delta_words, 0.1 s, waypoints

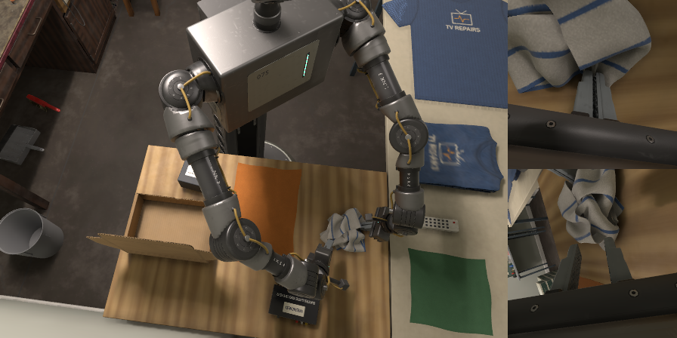R 258 1200 215, 43 65 63, -9 72 -69, 31. L 412 1278 308, -34 93 14, 38 0 93, 3. Base. Camera 1295, 1 92 39, 100 -1 0

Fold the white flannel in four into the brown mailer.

R right 14 down 22 away 11 L down 2 tipaway 0 open 2 B500500500
